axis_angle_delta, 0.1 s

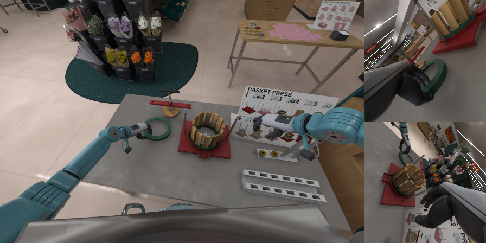R 385 -341 243, 18 -12 -98, 76 65 6, 31, tips 15 24 125, 24 70 126, 6 70 126. L 519 176 45, 17 -15 -97, -72 66 -23, 19, tips 16 -30 124, 24 -63 126, 7 -64 126. Base. Head -3 53. Camera 112 -4 695, 60 -3 -80, -5 -100 0

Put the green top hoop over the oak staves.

right position: -0.5 -5.2 -0.1; rotation: 0.33 0.27 -0.90 3.4; gripper: 3.1; thumb: 0.0 0.0 0.0; index: 0.0 0.0 0.0; middle: 0.0 0.0 0.0
left position: 0.1 -0.2 5.2; rotation: -0.21 -0.41 -0.89 1.4; gripper: 0.4; thumb: 0.1 -1.1 -0.3; index: -0.1 0.6 -0.2; middle: 0.0 0.7 -0.3
base: 0.0 0.0 0.0
